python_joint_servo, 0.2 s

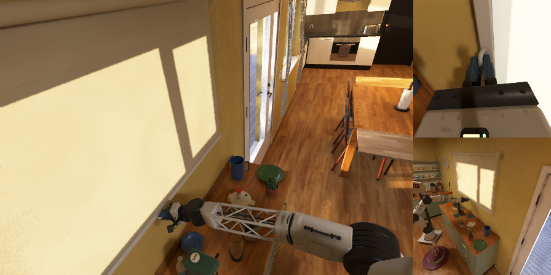R joints -43 -21 58 72 93 16 -6, 647 647 1270, 49 82 -30, 18 23 95, 10. Camera -95 564 2142, 81 -20 -55, -30 -95 -10
arm.servo_j([-0.744, -0.370, 1.014, 1.252, 1.617, 0.275, -0.099])
arm.gripper.move(0.010)

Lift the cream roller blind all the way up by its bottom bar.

arm.servo_j([-0.745, -0.350, 0.954, 1.271, 1.559, 0.273, -0.073])
arm.gripper.move(0.000)
